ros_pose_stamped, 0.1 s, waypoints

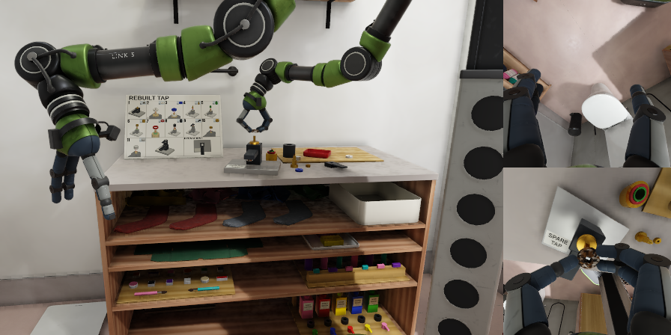R 632 -196 143, -1 -1 -100, -51 -86 1, 23, tips 0 -20 129, 12 20 130, -12 20 130. L 443 593 129, 0 0 -100, -100 0 0, 126, tips 0 75 145, 12 -74 147, -12 -74 147. Base. Camera -142 906 344, 56 -79 -24, -81 -58 1
right_pose: {position: {x: 0.6319, y: -0.1964, z: 0.1432}, orientation: {x: 0.965, y: -0.263, z: -0.001, w: 0.006}}
right_gripper: {position: 0.0229}
right_thumb: {thumb_x: 0.0000, thumb_y: -0.0202, thumb_z: 0.1290}
right_index: {index_x: 0.0115, index_y: 0.0196, index_z: 0.1302}
right_middle: {middle_x: -0.0115, middle_y: 0.0200, middle_z: 0.1305}
left_pose: {position: {x: 0.4429, y: 0.5932, z: 0.1289}, orientation: {x: 0.707, y: -0.707, z: 0.000, w: 0.001}}
left_gripper: {position: 0.1261}
left_thumb: {thumb_x: 0.0000, thumb_y: 0.0752, thumb_z: 0.1454}
left_index: {index_x: 0.0115, index_y: -0.0741, index_z: 0.1465}
left_middle: {middle_x: -0.0115, middle_y: -0.0741, middle_z: 0.1465}
base: {forward: 0.0000, left: 0.0000, turn_left: 0.000}

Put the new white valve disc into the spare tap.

right_pose: {position: {x: 0.6065, y: -0.2225, z: 0.1456}, orientation: {x: 0.965, y: -0.264, z: -0.002, w: 0.006}}
right_gripper: {position: 0.0084}
right_thumb: {thumb_x: 0.0000, thumb_y: -0.0177, thumb_z: 0.1281}
right_index: {index_x: 0.0115, index_y: 0.0168, index_z: 0.1292}
right_middle: {middle_x: -0.0115, middle_y: 0.0169, middle_z: 0.1290}
left_pose: {position: {x: 0.4427, y: 0.5929, z: 0.1289}, orientation: {x: 0.707, y: -0.707, z: 0.000, w: 0.002}}
base: {forward: -0.0002, left: 0.0001, turn_left: 0.000}
